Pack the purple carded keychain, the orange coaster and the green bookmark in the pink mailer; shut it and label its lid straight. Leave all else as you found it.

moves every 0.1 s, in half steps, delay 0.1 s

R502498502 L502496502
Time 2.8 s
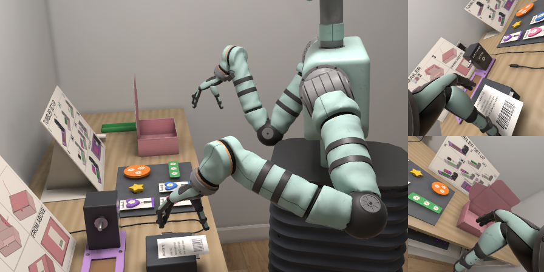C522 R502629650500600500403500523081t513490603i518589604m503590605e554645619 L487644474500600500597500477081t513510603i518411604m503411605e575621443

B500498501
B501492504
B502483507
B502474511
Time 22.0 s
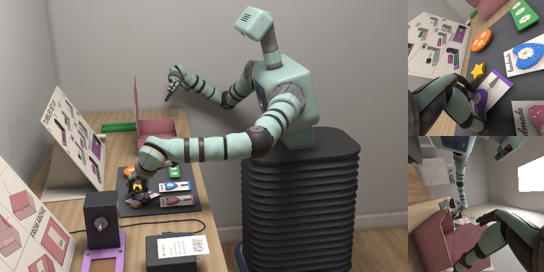C522 R460641731458560432529438427081t513490603i518589604m503590605e527667795 L448675560497600490573495432027t513487591i513433591m505463560e536628556

hold
Lm500500497
L502496500
L502478500
L502458502m500499498
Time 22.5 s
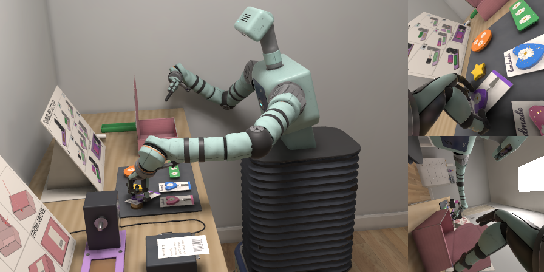C522 R460641731458560432529438427081t513490603i518589604m503590605e527667795 L448675560498600490573495432027t513487591i513433591m505463556e536628556

L502436504
L505420510
L508412530
L511416549500496498500
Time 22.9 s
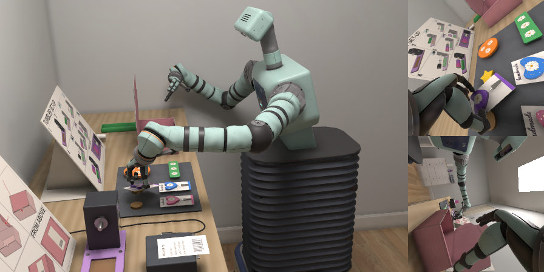C522 R460641731458560432529438427081t513490603i518589604m503590605e527667795 L448662561497599490573495432027t513487591i513433591m505462554e537622555

L514438563502484500500
L516462575504472502500
L519478587506468500500
L521488597506470500500
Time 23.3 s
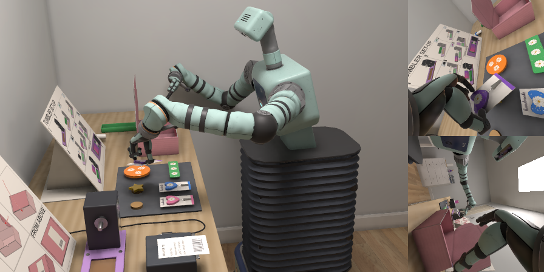C522 R460641731458560432529438427081t513490603i518589604m503590605e527667795 L450649574498600491581496441027t513487591i513433591m505462554e540615554

L522492603504472502500t501496499i500504499
L522494605504472502500
L522494605506472500500
L522492603506472500500
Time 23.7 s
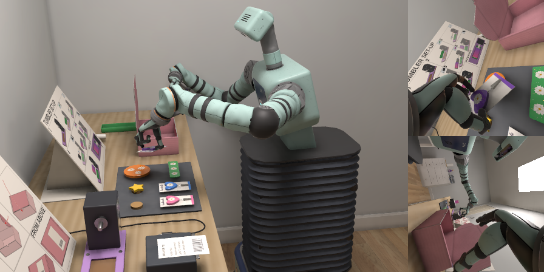C522 R460641731458560432529438427081t513490603i518589604m503590605e527667795 L455647596500600493592498461027t513487591i513433591m505462554e540612554

L522492603504470500500
L520494603504468500500
L514494601506470502500
L508496602506472502500
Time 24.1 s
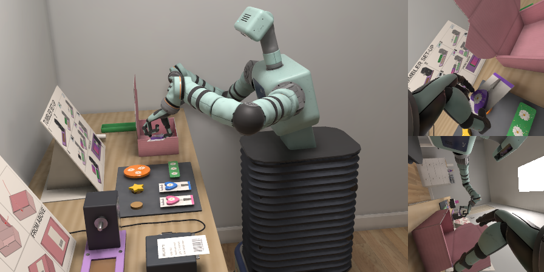C522 R460641731458560432529438427081t513490603i518589604m503590605e527667795 L459647619501600495598498482027t514487591i513433591m505462554e529611560

L500498604504476500500
L492500603502482500500
L486502601502484500500t500497500i500503500
L481508599502486502500i500502500
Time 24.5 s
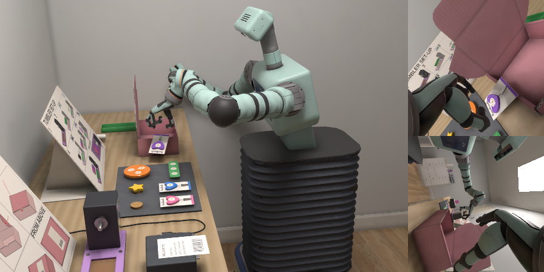C522 R460641731458560432529438427081t513490603i518589604m503590605e527667795 L459647642501600498600499500022t514484590i514437590m505462554e512609574

L484516575502488502500i500502501m500501508
L494512534t500501500
Li500500501
Lt500499500i500501500
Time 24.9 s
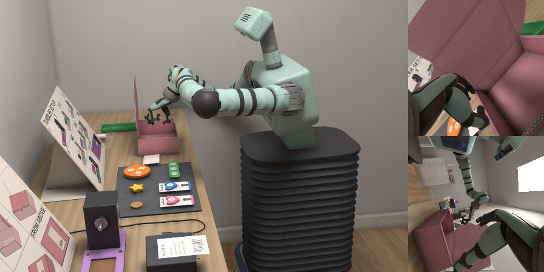C522 R460642732458560432529438427081t513490603i518589604m503590605e527667795 L455650658501600499600499509019t514482590i514439591m505464560e502608589

Lt500500501m500500501
Lt500501500i500501500
Lt500502502i500498503m500500502
Lt501506508i500491510m499498513
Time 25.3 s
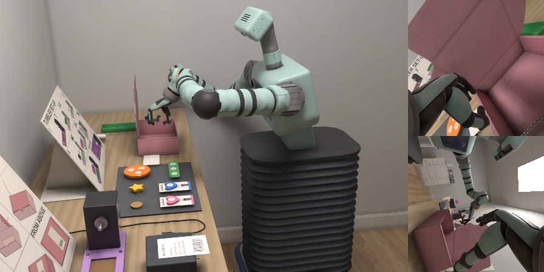C522 R460641731458560432529438427081t513490603i518589604m503590605e527667795 L455650658501600499600499508019t514483591i514440591m505463562e502608588

Lt502513513i501480513m498484533
Lt500521511i502475508m498464539
Lt499520505i504485503m499456527
Lt498514500m500467510
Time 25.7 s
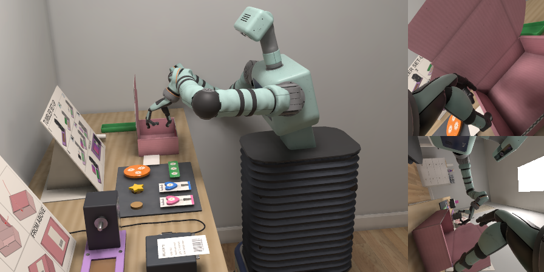C522 R460641731458560432529438427081t513490603i518589604m503590605e527667795 L455650658501600499600499508050t515497604i514418605m504449596e502608588

Li502498500m500485501
Lm500489499
hold
L504496494t500493501i500503500m500503499
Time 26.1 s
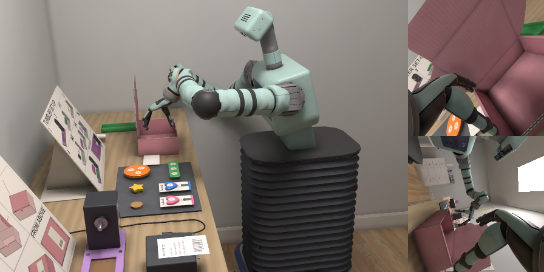C522 R460641731458560432529438427081t513490603i518589604m503590605e527667795 L455650658501600499600499508081t513510603i517413605m503416606e502608588

L504496470i500505501m500505500
L505498444i500503500m500505500
L506502426500502502500i500500499m500502500
L506508424i501498498
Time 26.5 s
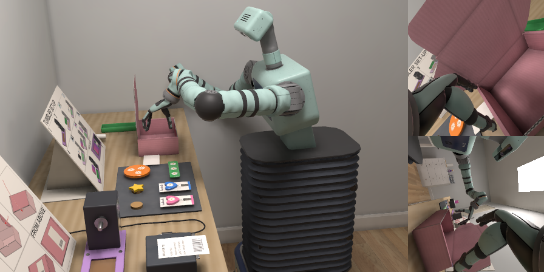C522 R460641732458560432529438427081t513490603i518589604m503590605e527667795 L455650652500600499600500508072t513503604i517420607m503417605e505609583

L500518434
L497528450t500497500i500495498m500501500
L496528468500500500500t499500500i500499499
L497520482i500501500
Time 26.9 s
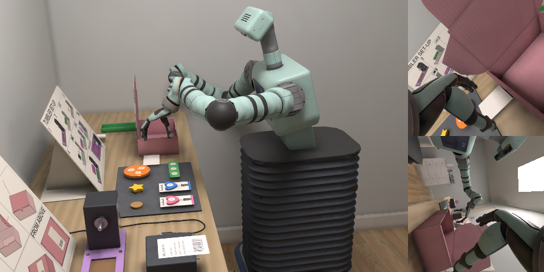C522 R460641731458560432529438427081t513490603i518589604m503590605e527667795 L455654638500600500600500507072t513502604i518418605m503418605e513613572

L500510492
hold
hold
L500500500
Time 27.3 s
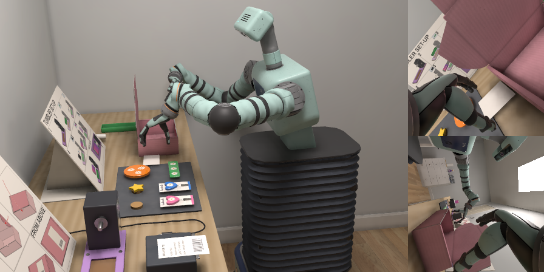C522 R460641731458560432529438427081t513490603i518589604m503590605e527667795 L455658635500600500600500507072t512503604i518418605m503419605e514615571

L488524507498500498500
L479548513496498498500
L477560513494498500500
L481560513494498500500
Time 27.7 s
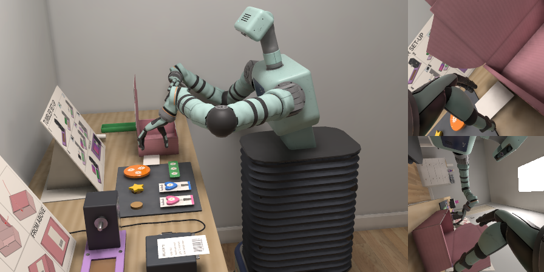C522 R460641731458560432529438427081t513490603i518589604m503590605e527667795 L452663637501600498600499508072t512503604i518419605m503419605e512618574

L490546509
L500530504
L504514502
hold
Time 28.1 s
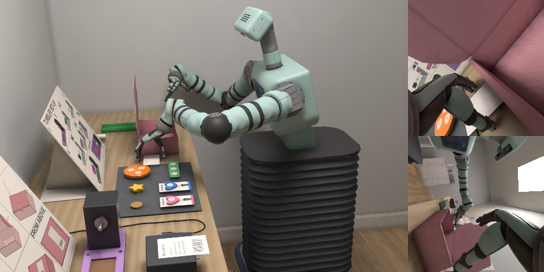C522 R460641731458560432529438427081t513490603i518589604m503590605e527667795 L449674639501600495600499509072t512503604i518419605m503419605e509625577

hold
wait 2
L502496498
L502496496
hold
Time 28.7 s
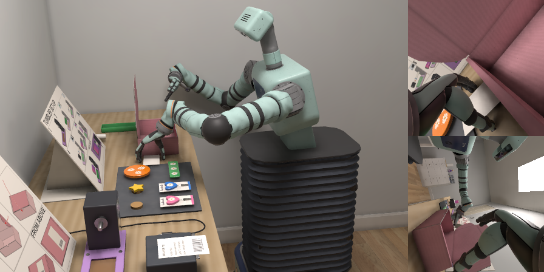C522 R460641731458560432529438427081t513490603i518589604m503590605e527667795 L449675639501600495600500509072t512503604i518419605m503419605e509625577

hold
hold
L502498500t500494500i500506500m500506500
L500500500t500488500i500512500m500512500
Lt500493500i500503500m500504500
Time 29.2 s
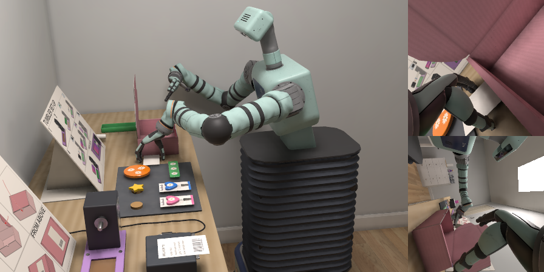C522 R460641731458560432529438427081t513490603i518589604m503590605e527667795 L449675639501600495600500509065t512500605i518422605m503422605e509625577

L502498500t500495500i500503500m500502500
Lt501492500i500506500m500502500
Lt501489500i500508500m500504500
hold
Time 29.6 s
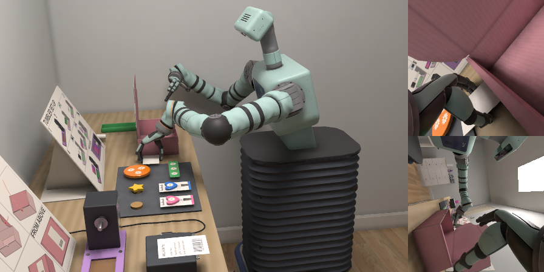C522 R460641731458560432529438427081t513490603i518589604m503590605e527667795 L449675639501600495600500509053t513492605i518427605m503427605e509625577

L504498500500498500500t500491499i500510499m500505499
Lt500491499i500510500m500505500
Lt500491499i500510500m500504500
L502496498t501493499i500507500
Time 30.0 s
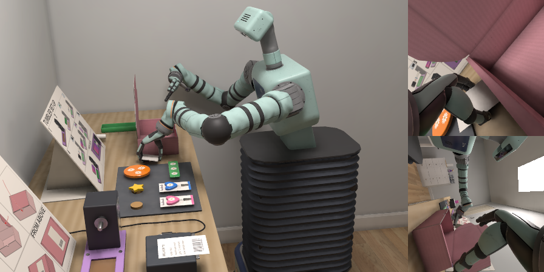C522 R460641731458560432529438427081t513490603i518589604m503590605e527667795 L449675639501600495600500510045t512489604i518430605m503433605e509625577

L502490498t501495500i500506500
L504484498t501497500i499504500m500499500
L506480496t501497500
L506480496t501497500i499503500m500498500
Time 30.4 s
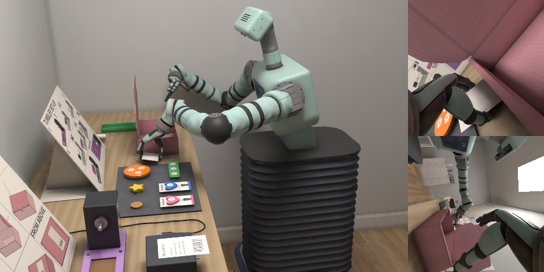C522 R460641731458560432529438427081t513490603i518589604m503590605e527667795 L449673639501600495600500510046t512490605i518430605m503434605e509625577

L504478496t500498500i500502500
L504478496502502500500
L504480496t500496500i500503500
L504482496500500500500t501492499i500505500m500501500
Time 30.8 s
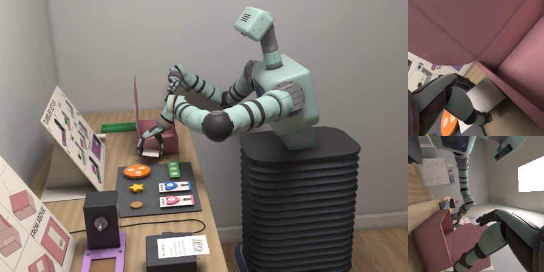C522 R460641731458560432529438427081t513490603i518589604m503590605e527667795 L450669638501600496600500509047t512491605i518430605m503432605e510622576

L504488498t501488499i500508500m500503500
hold
Lt500492500i500506500m500501500
Lt500494500i500505500
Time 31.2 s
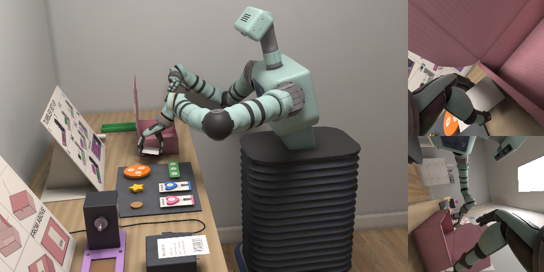C522 R460641731458560432529438427081t513490603i518589604m503590605e527667795 L450668638501600496600500509044t512489604i518431605m503435605e510621576

L504494498t501496500i500504500m500499500
L508480498t501497500i499503500m500498500
L512466499t501497500
L518452501t501497500i500502500
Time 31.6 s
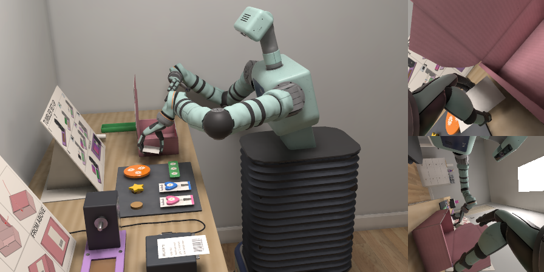C522 R460641731458560432529438427081t513490603i518589604m503590605e527667795 L451665637501600496600500509046t512491605i518431605m503433605e510620575

L520442501t501497500
L519440511t500495499i500503500
L517446525t500491499i500506500m500502500
L510460541500498500500t500489499i499507500
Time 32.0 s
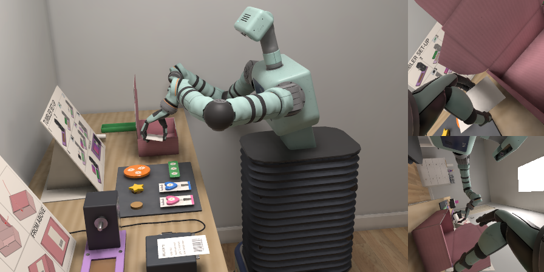C522 R460641731458560432529438427081t513490603i518589604m503590605e527667795 L454654639500600496600500509046t513491604i518431605m503433605e511613575

L503476554502496500500t501492500i499506500
L499488560504496500500t501495500i500504500m500499500
L497494560504496502500t501496500
L497496560t501497500i500503500
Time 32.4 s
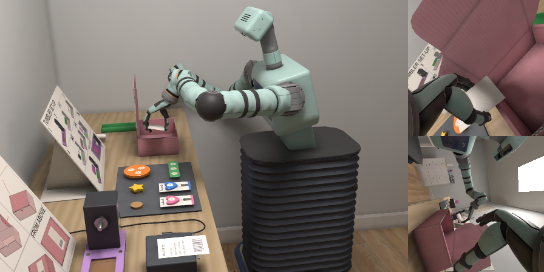C522 R460641731458560432529438427081t513490603i518589604m503590605e527667795 L455650651501600497599500512045t512490605i518431605m503434605e505608583

L497498560502498502500t501497500
L497506560504496500500t501497500i500502500
L497512556504496502500t500498500m500499500
L498530544
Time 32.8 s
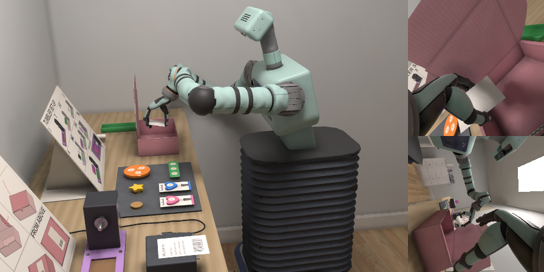C522 R460641731458560432529438427081t513490603i518589604m503590605e527667795 L453651665501600499599500515046t513491605i518431605m503433605e499607595

L500546530t500497500
L501554514t501492499i499504500m500501500
L502558502t501488499i499507500m500503500
L504558498t501488499i499508500
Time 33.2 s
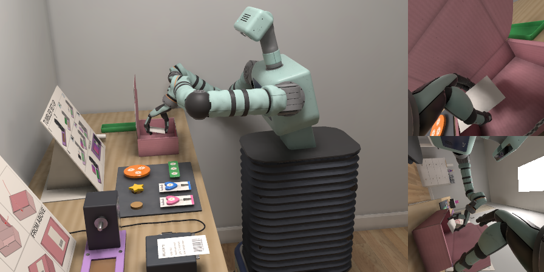C522 R460641731458560432529438427081t513490603i518589604m503590605e527667795 L453662671500600500599500515045t513490604i518431605m503433605e496613602

L504554498t500493500m500503500
L502542500t500496500
L502528500t500498500i500502500
L504512498t500499500i501500500
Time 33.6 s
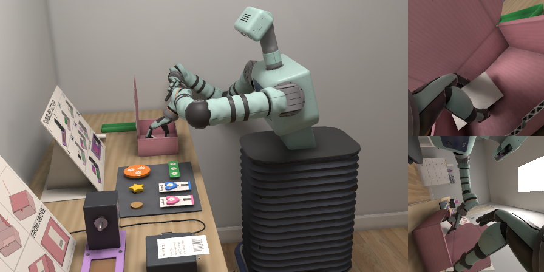C522 R460641731458560432529438427081t513490603i518589604m503590605e527667795 L453673671500600500599500515036t513485605i517437605m503436605e496621602

Lm500499500
Lt500499499
hold
Lt500499500
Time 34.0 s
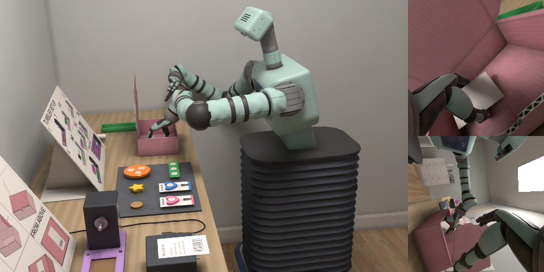C522 R460641731458560432529438427081t513490603i518589604m503590605e527667795 L453674671500600500599500515038t513486604i518436605m503436605e496622602

Lt500499500
Lt500500501i500499500
Lt500501500i500498500m500499500
Lt500502500i500497500m500498500
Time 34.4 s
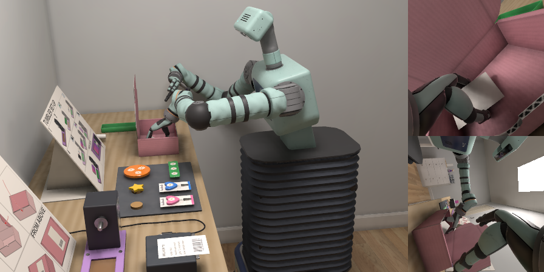C522 R460641731458560432529438427081t513490603i518589604m503590605e527667795 L453674671500600500599500515039t513487605i518435605m503435605e496622602

Lt500502500i500497500m500497500
Lt500506500i500495500m500494500
L502498498t500510500i500490500m500489500
Lt500514500i500486500m500485500
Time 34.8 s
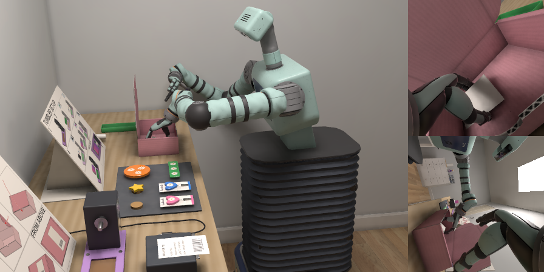C522 R460641731458560432529438427081t513490603i518589604m503590605e527667795 L453674671500600500599500515048t512491605i518430605m503430605e496622602

Lt500512500i500488500m500488500
hold
hold
hold
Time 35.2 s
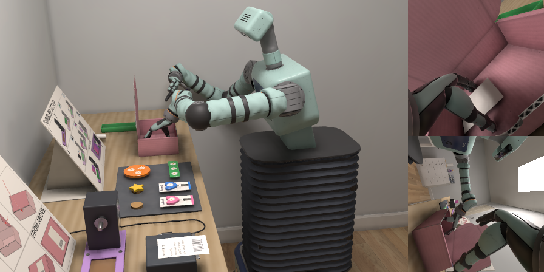C522 R460641731458560432529438427081t513490603i518589604m503590605e527667795 L453674671500600500599500515076t512505605i518416605m503417605e496622602

hold
L502470500t500505498i500495499m500494500
L502442498
L504420496
L505406490
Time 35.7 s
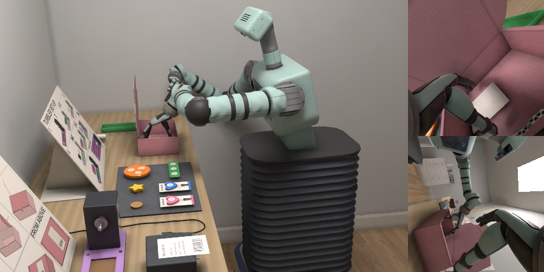C522 R460641731458560432529438427081t513490603i518589604m503590605e527667795 L453666671499600500599501515081t512509603i518411604m503411605e496618601

L510414463
L518430435500498498500
L525458410500496498500
L524482396500496500500
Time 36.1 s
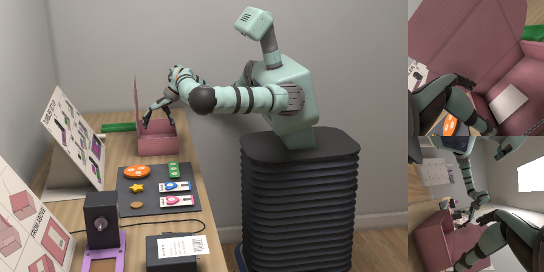C522 R460641732458560432529438427081t513490603i518589604m503590605e527667795 L455649661499600500599501516081t512510603i518411604m503411605e499607594

L518496391500496498500e553514413
L508504391500496498500
L490512392
L472518397500496498500
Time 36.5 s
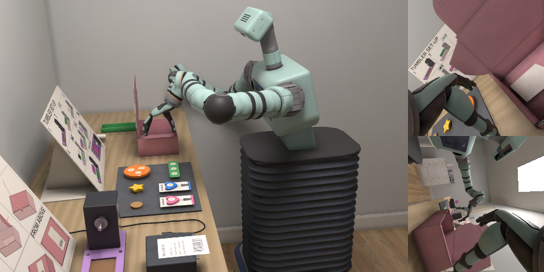C522 R460641731458560432529438427081t513490603i518589604m503590605e527667795 L458650637500600501598500518081t512510603i518411604m503411605e511608575

L457524406
L447526415498498500500
L448526425498498502500
L455522438
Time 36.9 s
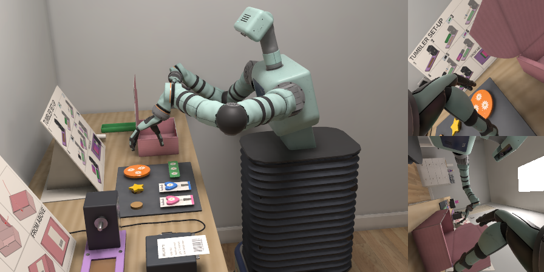C522 R460641731458560432529438427081t513490603i518589604m503590605e527667795 L447655618501600500598499520081t512510603i518411604m503411605e520613566

L465516454500498502500
L476510469
L489504485
hold
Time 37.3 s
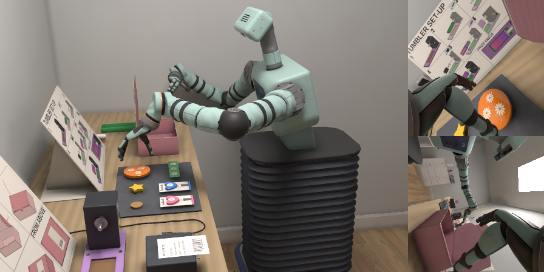C522 R460641731458560432529438427081t513490603i518589604m503590605e527667795 L440659608501600501598499521081t512510603i518411604m503411605e521617565

L502498500
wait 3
Li499499500
Lt501504499i499495498m500498499
Lt500511496i500488494m500492496
Lt499515492i500482489m500486492
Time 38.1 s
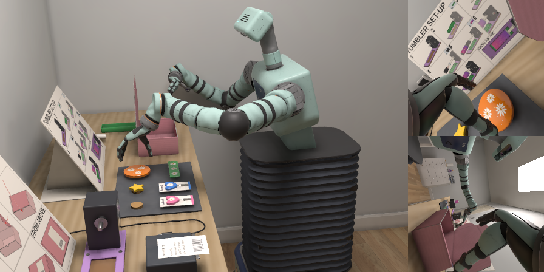C522 R460641731458560432529438427081t513490603i518589604m503590605e527667795 L440659608500600500598500521081t512511603i518410604m503410605e521617565

Lt500516488i500484487m500484489
Lt500511490i500488490m500488491
Li500494493m500492493
Lt500502497i500497497
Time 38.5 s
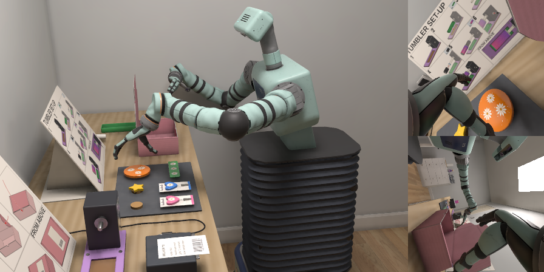C522 R460641731458560432529438427081t513490603i518589604m503590605e527667795 L440659608500600500598500521081t512529592i518393593m503394594e521617565

hold
L502502500t501498502i500504503m500503503
L502524500t500492507i500510508m500509508
L504544500t500490508
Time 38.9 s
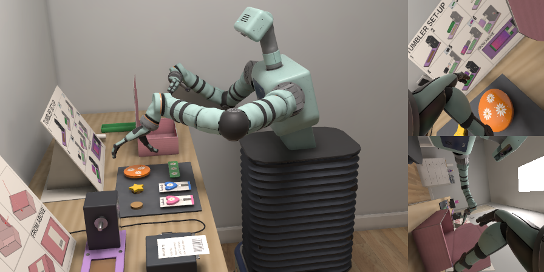C522 R460641731458560432529438427081t513490603i518589604m503590605e527667795 L440659608500600500598500521081t513530589i518391590m503390591e521617565

L504548500t500496503i500502500m500500499
L502542500t500503498i500503502m500502502
L502532500t500501500i500503503m500504503
L504522500498500500500t500499501i500503503
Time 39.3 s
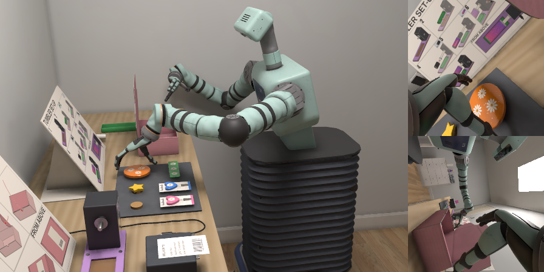C522 R460641731458560432529438427081t513490603i518589604m503590605e527667795 L440670608500600500598500521081t513524595i518398596m503396596e521622565

Lt500497502i500503502
L502500500t500496502
Lm500501500
Lt500497501i500503501m500502501
Lt500500501i500505503m500504502
